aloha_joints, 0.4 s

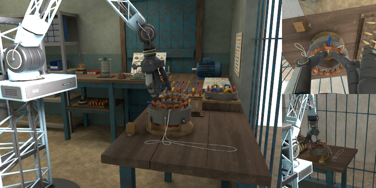R joints -6 29 15 111 -12 34 -58, 670 220 164, 13 4 -99, 4 100 5, 9, tips 0 -16 176, 30 112 168, 0 16 178, -30 102 173. Torso joints 497. Base. Camera 1075 -780 406, -42 88 -22, 90 43 -3
[-0.109, 0.498, 0.266, 1.942, -0.214, 0.585, -1.020, 0.06, 0.000, -0.016, 0.176, 0.030, 0.112, 0.168, 0.000, 0.016, 0.178, -0.030, 0.102, 0.173, 0.497, 0.000, 0.000, 0.000]

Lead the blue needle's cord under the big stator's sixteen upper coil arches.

[-0.136, 0.515, 0.268, 1.950, -0.202, 0.691, -0.996, 0.12, 0.000, -0.021, 0.176, 0.030, 0.125, 0.157, 0.000, 0.019, 0.178, -0.030, 0.124, 0.158, 0.497, 0.000, 0.000, 0.000]
